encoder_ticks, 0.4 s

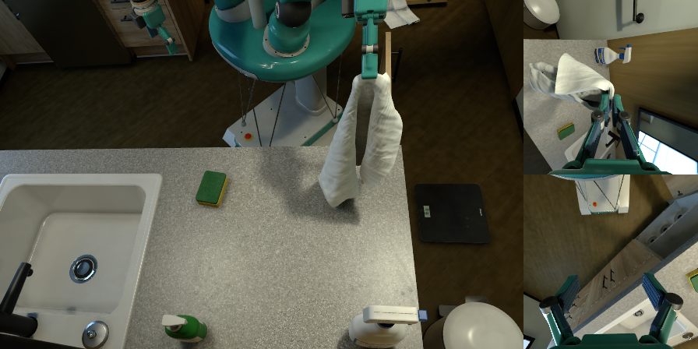R joints -42 36 77 -15 81 46, 435 59 1078, 0 0 -100, 0 100 0, 96. L joints 59 -4 61 5 58 -117, 307 688 1306, 54 54 -64, 53 38 76, 4. Torso joints 516. Camera 701 983 1821, -22 -46 -86, -75 64 -15
1572,2460,2920,1878,2972,2571,96,2714,2001,2746,2110,2704,721,4,516

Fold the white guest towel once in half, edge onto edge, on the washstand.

1572,2459,2920,1878,2972,2571,96,2714,2000,2747,2111,2703,720,4,516
